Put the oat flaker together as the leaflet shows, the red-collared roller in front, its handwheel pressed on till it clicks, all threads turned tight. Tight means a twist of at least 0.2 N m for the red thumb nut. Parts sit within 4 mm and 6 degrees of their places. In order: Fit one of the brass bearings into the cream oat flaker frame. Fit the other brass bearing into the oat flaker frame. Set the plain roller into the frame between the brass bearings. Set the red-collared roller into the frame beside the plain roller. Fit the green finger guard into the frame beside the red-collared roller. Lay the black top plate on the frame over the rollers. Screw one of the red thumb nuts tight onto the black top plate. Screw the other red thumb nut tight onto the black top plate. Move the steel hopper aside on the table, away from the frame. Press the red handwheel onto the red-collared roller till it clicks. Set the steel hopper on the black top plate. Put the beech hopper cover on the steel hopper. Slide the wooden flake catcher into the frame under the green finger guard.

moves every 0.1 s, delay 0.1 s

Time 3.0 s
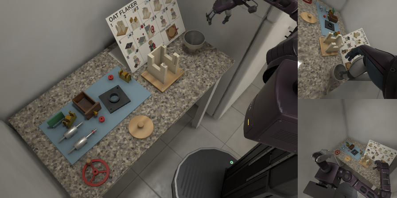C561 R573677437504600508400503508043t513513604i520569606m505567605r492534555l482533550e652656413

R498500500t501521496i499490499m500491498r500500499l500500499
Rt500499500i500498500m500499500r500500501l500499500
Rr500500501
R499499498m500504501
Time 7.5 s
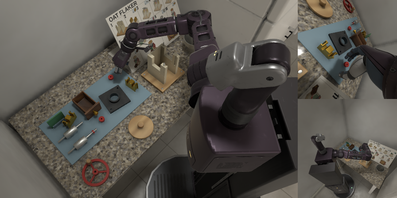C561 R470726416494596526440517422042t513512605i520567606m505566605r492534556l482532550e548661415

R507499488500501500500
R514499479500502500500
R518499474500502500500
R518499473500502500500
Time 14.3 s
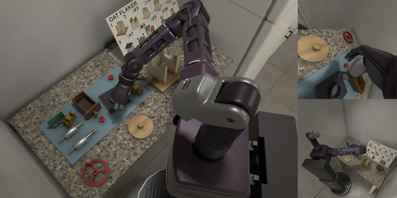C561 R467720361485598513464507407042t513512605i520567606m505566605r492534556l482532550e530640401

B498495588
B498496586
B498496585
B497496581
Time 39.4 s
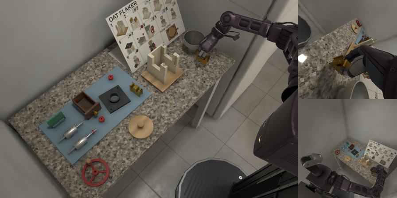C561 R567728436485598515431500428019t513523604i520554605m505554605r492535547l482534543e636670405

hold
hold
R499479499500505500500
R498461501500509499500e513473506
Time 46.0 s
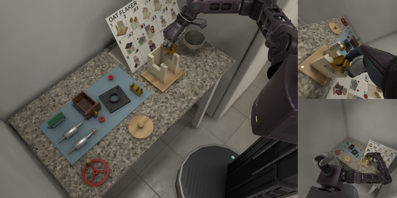C561 R524705431484598514429498430019t513523604i520554605m506555605r491536547l482535543e612660437

R500507498
R501516498
R501522498
R500521499
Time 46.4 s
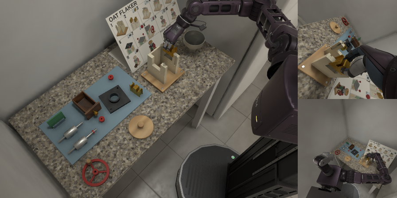C561 R525709431484598514429498430019t513523604i520554605m506555605r491536547l482535543e612663436

R500515498
R500508498
R501503498
R501500499t503517494m499491496
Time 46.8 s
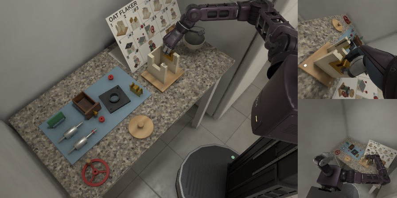C561 R524715430484598514429498430019t513523604i520554605m506555605r491536547l482535543e611665435

hold
hold
R500500499t502513496i499493498m500493497
Rt500504499i500498499m500498499
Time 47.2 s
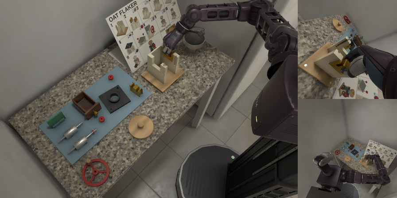C561 R524716431484598514429498430019t513523604i520555605m505555605r491536547l482535543e611665435

Rt500499500i500501500m500501500
Rt500497500i500503500m500503500
Rt500495500i500505500m500505500
Rt500490500i500511500m500511500r500500503l500500502
Rt500493500i500508500m500508500r500499503l500499503
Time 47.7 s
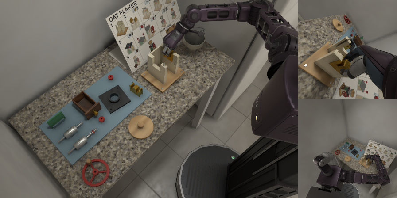C561 R525716431484598514429498430031t513517604i520561605m505561605r491536548l482535543e611666435

Rr500498506l501498505
Rr500499503l500499503
Rr500500503l500500502
Rr500500502l500500501
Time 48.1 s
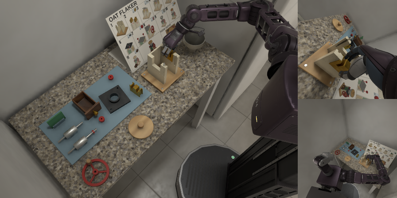C561 R525716431484598514429498430040t513513604i520566605m505565605r491534554l482533548e611666435

Rl501500501
Rr500500502l501500501
Rl500500501
Rr500500501l500500501
R500497498
R503483496
R503468493
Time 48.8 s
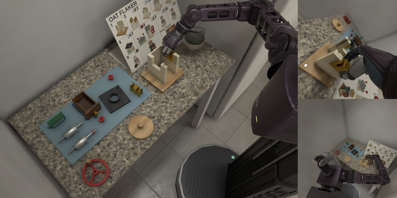C561 R525713430484598514429498430040t513513604i520566605m505565605r491534555l482533550e612664436

R491465484499499499500t499500501
R475471476498498497500m500501500
R463482470497498496500
R458491467497499496500i499501500
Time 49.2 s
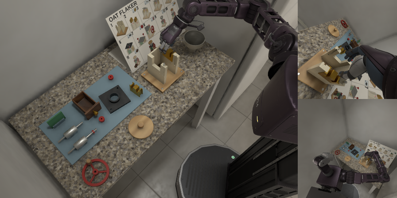C561 R517702422487598511430499428041t512513605i520566605m505566605r491534555l482533550e602667435

R457498464497499496500e449511488
R458503465497498496500e452500489
R460510467497498497500e455502485
R462516468497498497500
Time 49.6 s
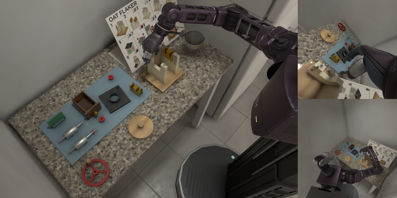C561 R499703408493600507432500427041t512513605i519566605m505566605r491534555l482533550e581670430

R465525470497498497500
R470533474497499497500
R478541480497499497500
R485544486498498497500
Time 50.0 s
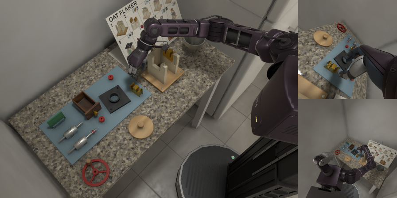C561 R486716398498600502434500425041t512513605i519566605m505566605r491534555l482533550e567676419

R493534493498499498500
R498519497
R501506499500500500500
hold
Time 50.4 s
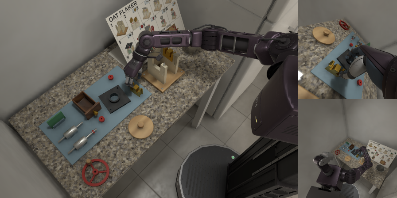C561 R484726396500600500435500424041t512513605i519566605m505566605r491534555l482533550e564679414

hold
hold
R501511499
R501522498501500501500
R502526498
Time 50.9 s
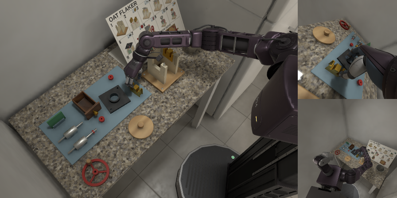C561 R485729396500600500435500424041t512513605i519566605m505566605r491534555l482533550e563681413

R501523498
R501517499
R500510498
R501504499
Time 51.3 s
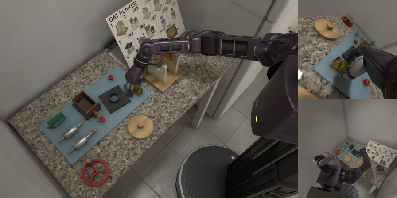C561 R485737396500600500435500424041t512513605i519566605m505566605r491534555l482533550e563684410

hold
hold
Rt500506500i500495500m500495500
hold
